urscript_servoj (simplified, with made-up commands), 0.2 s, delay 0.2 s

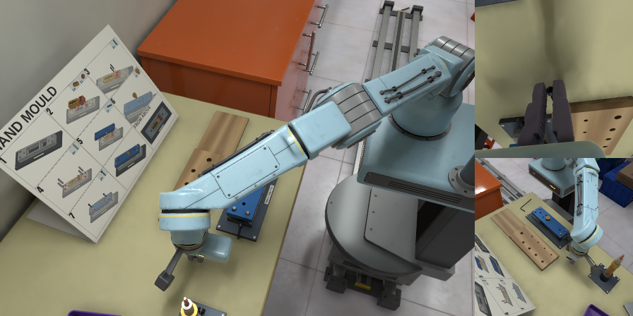R joints -61 72 -25 40 -1 85 105, 486 571 774, 3 -2 -100, 100 9 3, 8. Torso joints 429. Camera 289 852 1520, 21 -58 -79, -95 -33 -1
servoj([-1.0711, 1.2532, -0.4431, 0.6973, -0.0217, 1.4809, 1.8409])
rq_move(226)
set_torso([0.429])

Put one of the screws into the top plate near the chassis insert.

servoj([-1.1308, 1.0351, -0.4209, 1.1597, 0.2163, 0.9753, 1.9941])
rq_move(254)
